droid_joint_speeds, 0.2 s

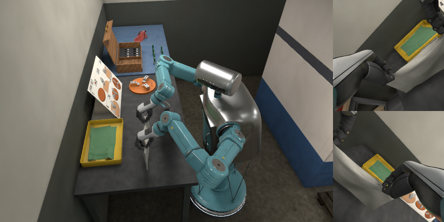R joints 129 10 -87 100 -107 93 -90, 521 29 210, 9 0 -100, 100 -1 9, 0, tips 15 38 123, 21 51 125, 4 50 124. L joints 137 54 -96 122 78 -81 68, 523 206 208, 9 0 -100, -100 2 -9, 0, tips 16 -41 123, 20 -55 126, 4 -58 123. Torso joints 183. Base. Camera 487 930 1089, -7 -74 -67, -99 11 -1

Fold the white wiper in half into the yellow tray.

[-0.11, 0.51, -0.14, 0.03, -0.35, -0.36, -0.44, 1.00, 0.000, 0.000, 0.000, 0.000, 0.000, 0.000, 0.000, 0.000, 0.000, -0.22, -0.71, -0.02, -0.57, -0.38, 0.12, 0.24, 1.00, 0.000, 0.000, 0.000, 0.000, 0.000, 0.000, 0.000, 0.000, 0.000, 0.000, 0.000, 0.000, 0.00]
